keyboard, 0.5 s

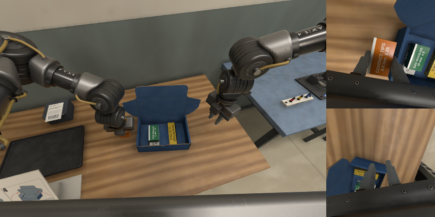R 214 493 312, 0 100 0, 55 0 -84, 24. L -176 579 306, -2 97 25, 100 0 9, 44. Base. Head -2 53. Camera 694, 0 80 59, 100 0 0

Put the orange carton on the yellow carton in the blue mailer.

L> d142 r2 w12 e1 x10
